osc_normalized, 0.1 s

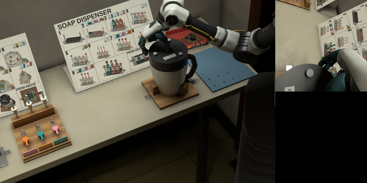R 491 -359 1009, -17 0 -98, 98 1 -17, 69, tips 15 4 124, 24 88 125, 6 88 125, -10 40 64, -21 39 59. Base. Camera 202 1001 2150, 19 -69 -70, -98 -20 -7

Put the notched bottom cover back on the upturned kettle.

[0.000, 0.000, 0.000, -0.010, 0.010, 0.000, -0.42, 0.000, 0.000, 0.000, 0.000, 0.000, 0.000, 0.000, 0.000, 0.000, 0.000, 0.000, 0.008, 0.000, 0.000, 0.000, 0.000, 0.000, 0.000]
